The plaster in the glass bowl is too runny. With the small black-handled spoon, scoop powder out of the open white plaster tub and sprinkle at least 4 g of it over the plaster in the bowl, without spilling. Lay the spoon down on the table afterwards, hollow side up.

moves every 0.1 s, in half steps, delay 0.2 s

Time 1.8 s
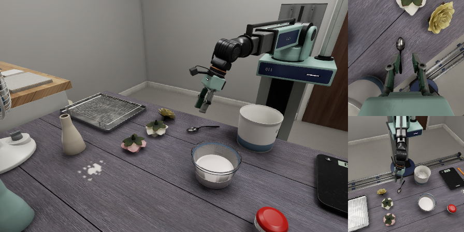C529 R527592423461591488470500595032e568539447

hold
hold
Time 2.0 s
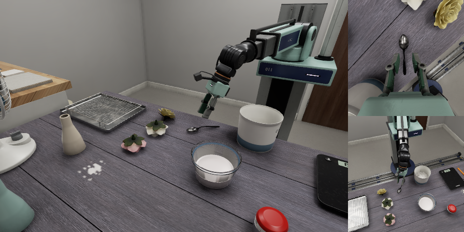C529 R529595421459591489473500596032e571542445

R500502500
hold
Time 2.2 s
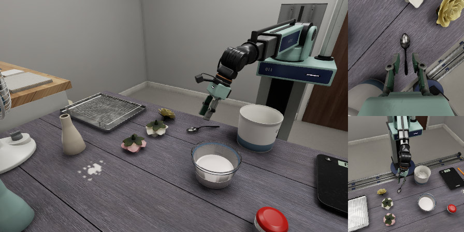C529 R530595421459591489473500596032e571542445

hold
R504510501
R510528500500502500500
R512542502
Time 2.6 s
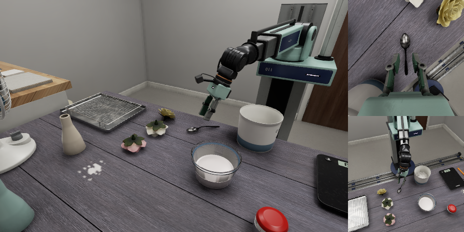C529 R530596421460591489473500596032e571542445

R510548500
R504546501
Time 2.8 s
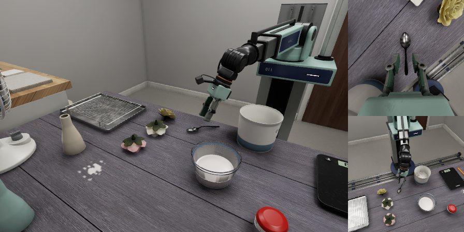C529 R531599421460591489474500596032e572546445

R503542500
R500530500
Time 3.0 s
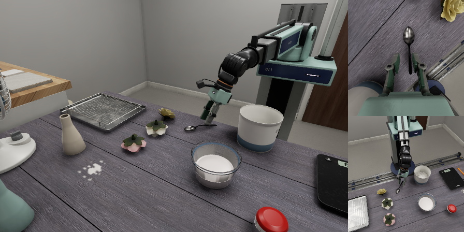C529 R531603421459591489474500597032e572549445

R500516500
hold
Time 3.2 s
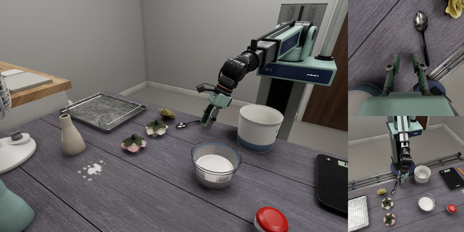C529 R532606421459591489474500597032e572551445

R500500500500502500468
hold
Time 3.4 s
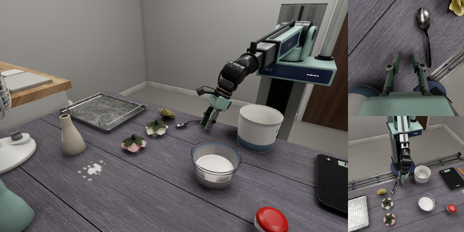C529 R532608421459591489474500597032e572552445

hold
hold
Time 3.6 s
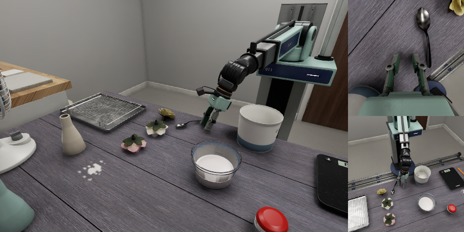C529 R532608421459591489475500597032e572552445

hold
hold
